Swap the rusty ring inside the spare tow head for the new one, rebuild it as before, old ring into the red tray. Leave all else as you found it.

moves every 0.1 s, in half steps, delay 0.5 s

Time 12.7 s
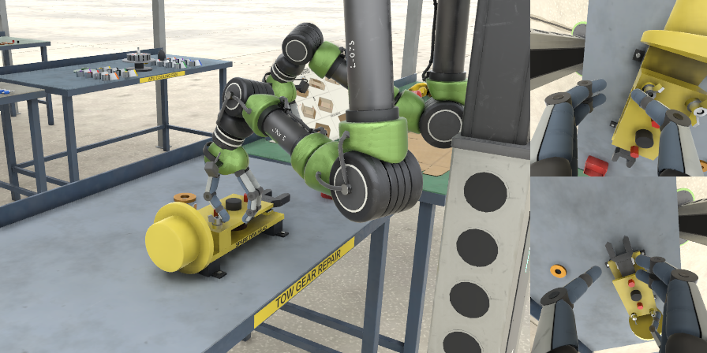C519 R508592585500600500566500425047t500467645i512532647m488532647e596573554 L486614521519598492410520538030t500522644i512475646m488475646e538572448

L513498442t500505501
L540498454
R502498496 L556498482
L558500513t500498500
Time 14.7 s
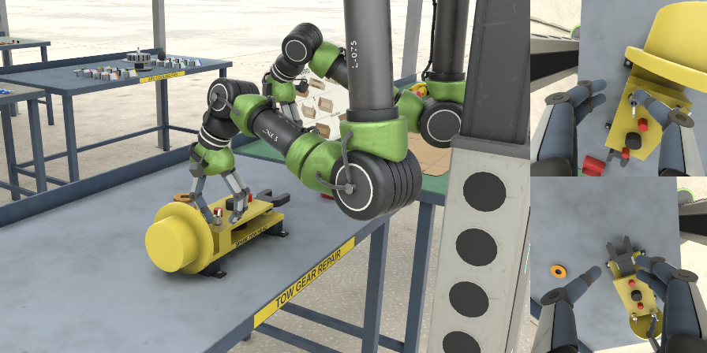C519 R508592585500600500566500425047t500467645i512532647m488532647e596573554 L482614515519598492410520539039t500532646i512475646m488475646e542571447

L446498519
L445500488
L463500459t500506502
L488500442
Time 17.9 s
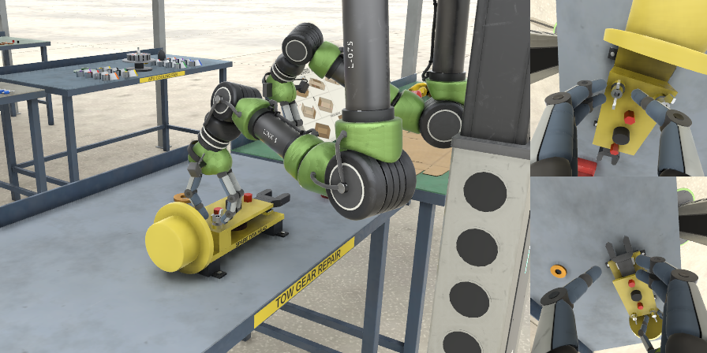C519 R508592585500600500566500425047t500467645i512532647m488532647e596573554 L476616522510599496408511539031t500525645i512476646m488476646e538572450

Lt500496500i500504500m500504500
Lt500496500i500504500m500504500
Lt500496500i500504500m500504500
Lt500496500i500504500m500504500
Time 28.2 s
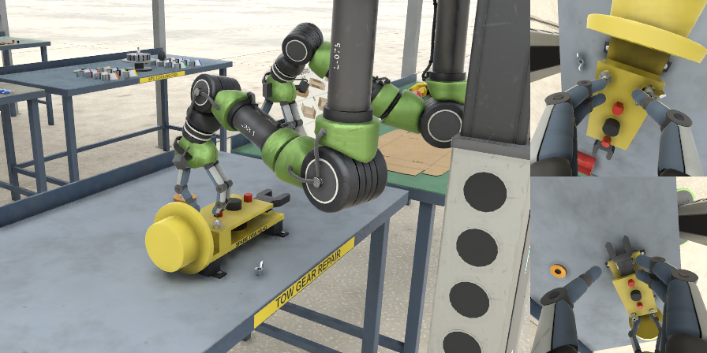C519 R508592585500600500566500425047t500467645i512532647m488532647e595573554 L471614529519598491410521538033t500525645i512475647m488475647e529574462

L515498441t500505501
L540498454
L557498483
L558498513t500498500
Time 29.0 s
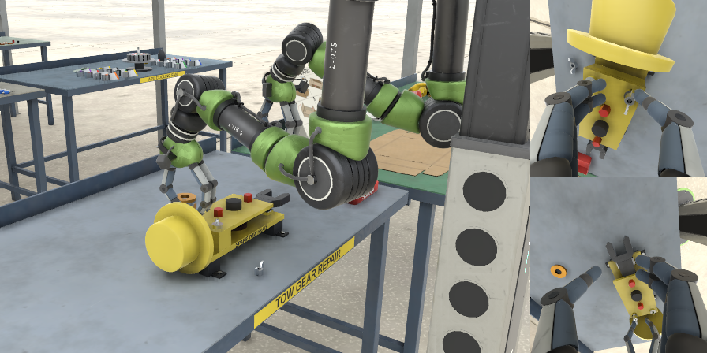C519 R508592585500600500566500425047t500467645i512532647m488532647e596573554 L466614525519598492410521539039t500531646i512475647m488475647e530574461

L449500520t500502500
L446500490t500505501
L461500460t500506501
L486498443
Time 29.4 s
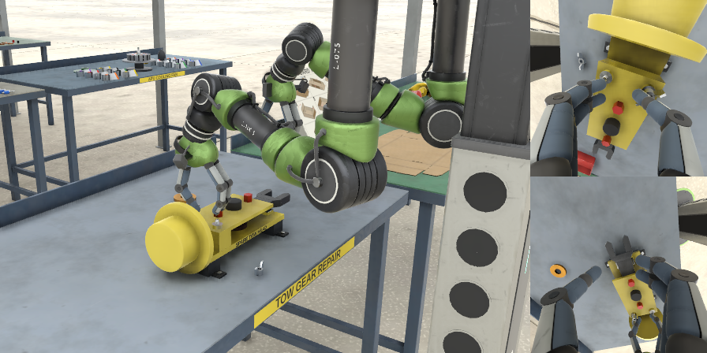C519 R508592584500600500566500425047t500467645i512532647m488532647e595573554 L471614529519598491410521538034t500526646i512475647m488475647e528574463

L518498443t500504500
L544498456
L557498486
L556498517t500497499
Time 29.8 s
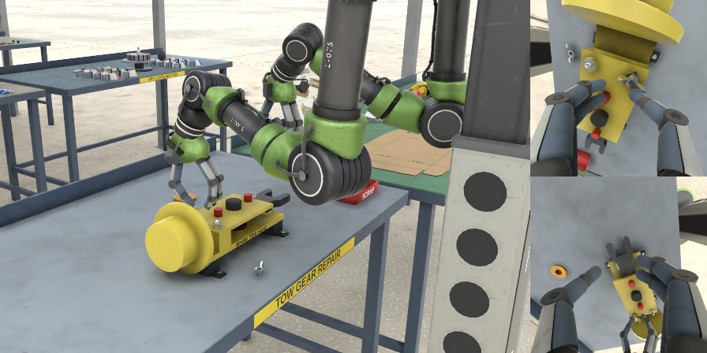C519 R508592585500600500566500425047t500467645i512532647m488532647e596573554 L464614533519598491410521539032t500524645i512475647m488475647e525573467

L538498543t500495499
L514498561t500495499
L483498558t500496500
L461498545
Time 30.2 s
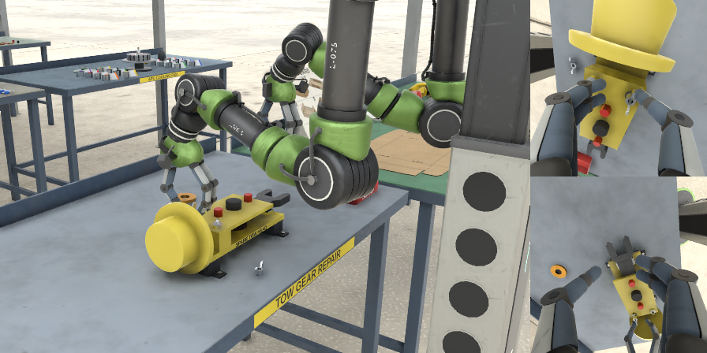C519 R508592585500600500566500425047t500467645i512532647m488532647e596573554 L466614525519598492410521539039t500531646i512475647m488475647e530574461

L447500516t500502501
L445500485t500505502
L463500456t500506502
L489498441t500505501
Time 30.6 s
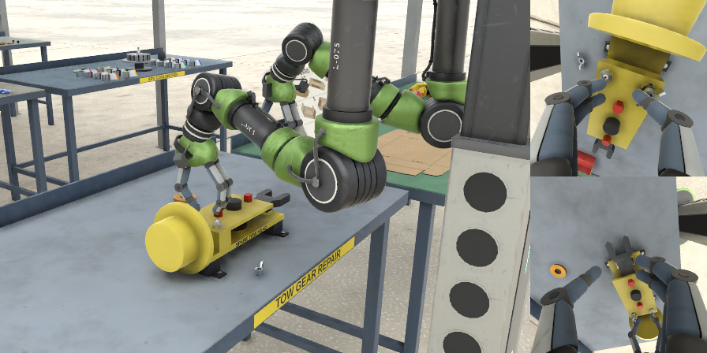C519 R508592584500600500566500425047t500467645i512532647m488532647e595573554 L471613530519598491410521538033t500525645i512475647m488475647e528574463

L521498444t500504501
L546498460t500502500
L557498490
L555498519t500498499
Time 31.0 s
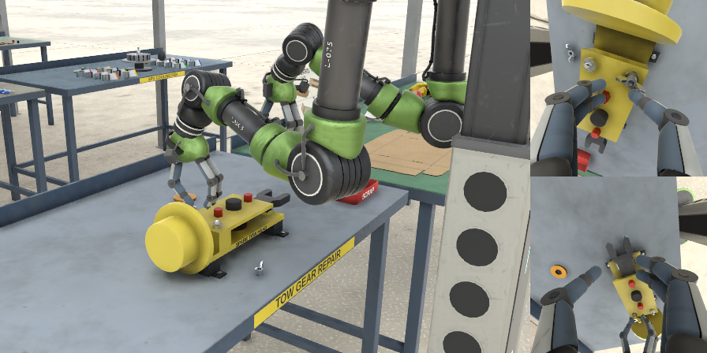C519 R508592585500600500566500425047t500467645i512532647m488532647e596573554 L464613533519598491410521539032t500524645i512475647m488475647e525573467

L537498544t500495499
L512498562
L481498559t500497500
L458500543
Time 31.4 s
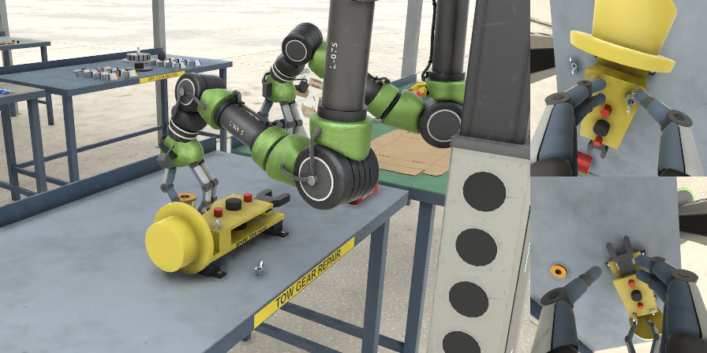C519 R508592585500600500566500425047t500467645i512532647m488532647e596573554 L467613525519598492410520539040t500532647i512475647m488475647e530574461

L446500510
L449498476t500501500
L472496451
L493498444501500502500
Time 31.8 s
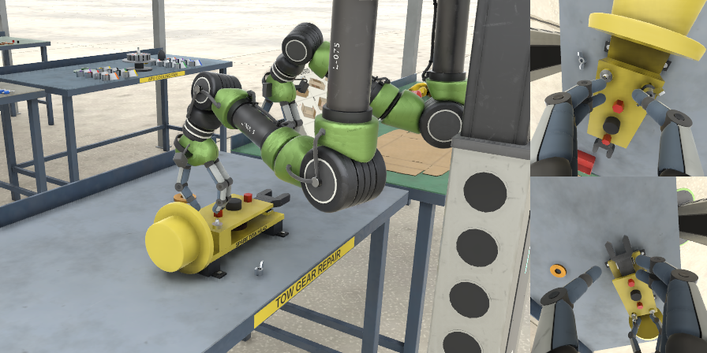C519 R508592584500600500566500425047t500467645i512532647m488532647e595573554 L471613530519598492410521538034t500526645i512475647m488475647e528574463

L499504470504500507500
L496510505506500515500
L491512528507500517500
L491512533506500515500
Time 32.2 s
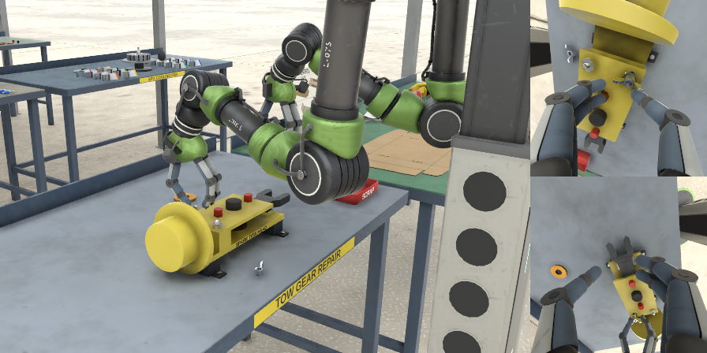C519 R508592585500600500566500425047t500467645i512532647m488532647e596573554 L463613532519598491410521539034t500526646i512475647m488475647e525573467

L495508524504500511500
L497504511
hold
hold
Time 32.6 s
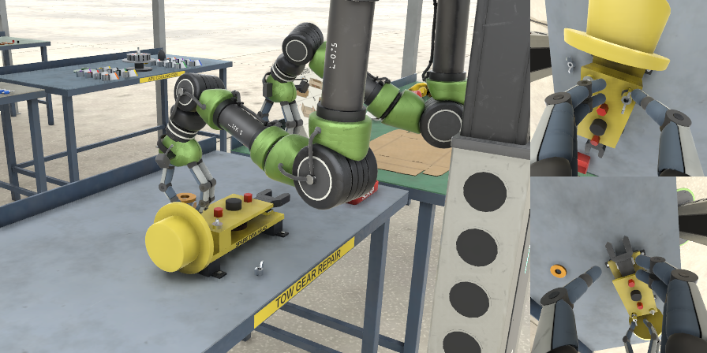C519 R508592585500600500566500425047t500467645i512532647m488532647e596573554 L462614528515599494409516539035t500527646i512475647m488475647e528574464

hold
hold
L503500501499502498500t500496500i500504500m500504500
L503500501499504498500t500495500i500505500m500505500
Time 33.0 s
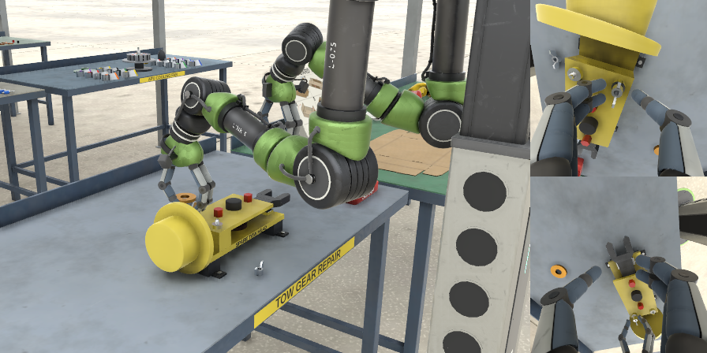C519 R508592585500600500566500425047t500467645i512532647m488532647e596573554 L461615532509599496409510539035t500527646i512475647m488475647e528574463

Lt500495500i500505500
Lt500495500i500505500m500505500
Lt500495500i500505500m500505500
Lt500495500i500505500m500505500
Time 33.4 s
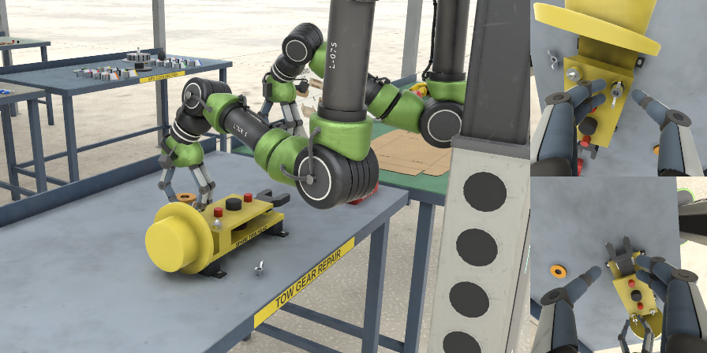C519 R508592585500600500566500425047t500467645i512532647m488532647e596573554 L461616532509599496409510540034t500526646i512475647m488475647e528574463

Lt500495500i500505500m500505500
Lt500495500i500505500m500505500
Lt500495500i500505500m500505500
Lt500495500i500505500m500505500
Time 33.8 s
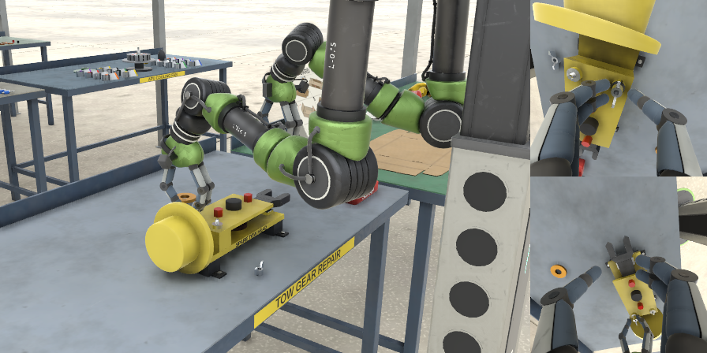C519 R508592585500600500566500425047t500467645i512532647m488532647e596573554 L461616532510599495409511541021t500520646i512481647m488481647e528574464

Lt500499500i500505500m500505500
Lt500497499i500502499m500502499
Lt500493497i500505498m500504498
Lt500489495i500507496m500506497
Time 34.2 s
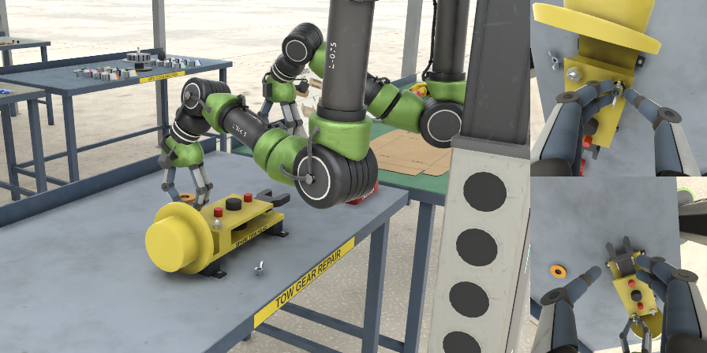C519 R508592585500600500566500425047t500467645i512532647m488532647e596573554 L461616532510599495409511541010t500514646i512486647m488486647e528574464

L502492499t500489495i500508496m500507497
L502484499t500491496i500508497
L502478499t500493498i500506498m500505498
L503476498
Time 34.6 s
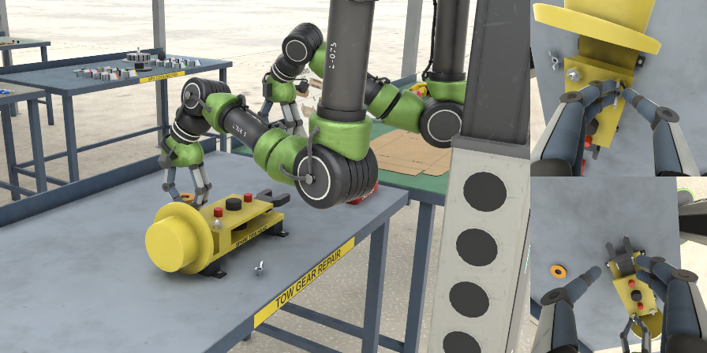C519 R508592585500600500566500425047t500467645i512532647m488532647e596573554 L461616532510599495409511541007t500513646i512488647m488489647e528574464

L516480496
L533482493t500493497
L566488487
L600494482
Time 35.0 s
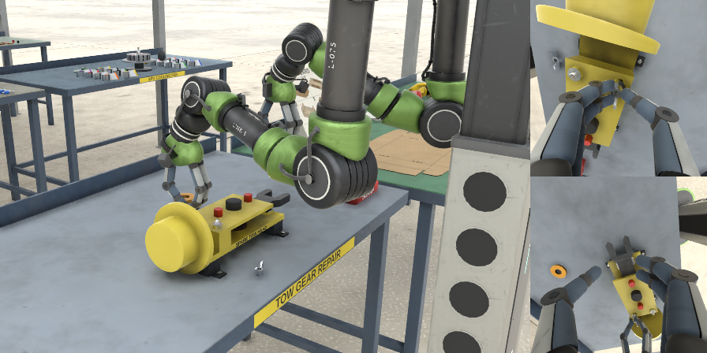C519 R508592585500600500566500425047t500467645i512532647m488532647e596573554 L461614532510599495409511541006t500511645i512488647m488489646e527574464

L634498476
L654500472
L658504470
L649514470t500492497i500508497m500507498
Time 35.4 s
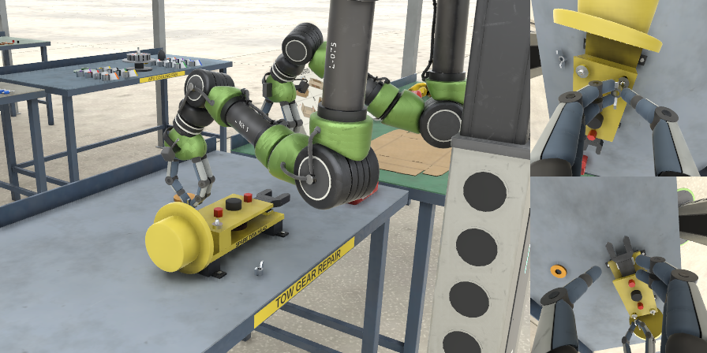C519 R508592585500600500566500425047t500467645i512532647m488532647e596573554 L465611531510599495409511541006t500511645i512488647m488489646e529574462

L622544476t500491496i500509497m500508497
L595576480t500490496
L560604489
L533616493t500491497
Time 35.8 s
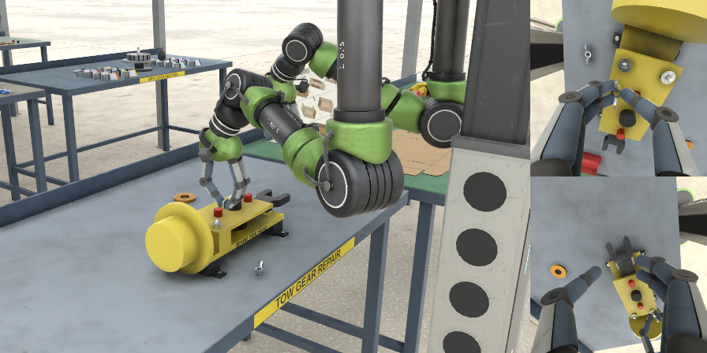C519 R508592585500600500566500425047t500467645i512532647m488532647e596573554 L487611528509599495409510541006t500511645i512488647m488489646e536572448

L514606497t500493497i500508497m500506498
L505590497502502499500t500491496m500507497
L502568499t500490496i500509496m500508497
L502550499
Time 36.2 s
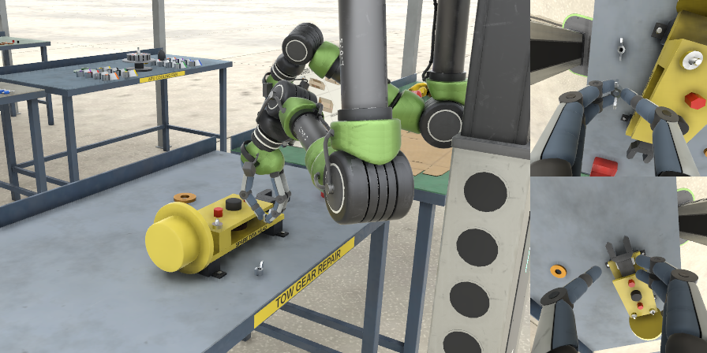C519 R508592585500600500566500425047t500467645i512532647m488532647e596573554 L504621524509599495409510541005t500511645i512488647m488489646e535569436

L502530499t500494497i500507497m500505498
hold
hold
Li500506498
